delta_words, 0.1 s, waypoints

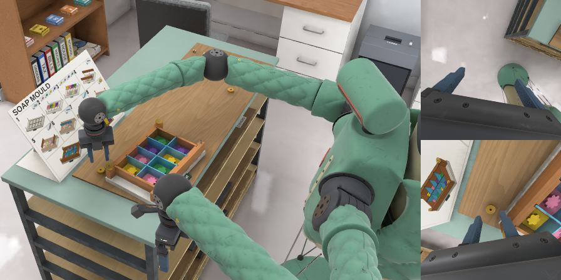R -327 1208 1185, 0 100 0, 97 0 24, 40. L -43 1026 700, 0 100 0, 32 0 95, 110. Base. Camera 1289, 3 68 73, 100 -5 0

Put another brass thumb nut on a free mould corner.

R down 8 tipaway 0 L right 0 tipaway 0 B500500500
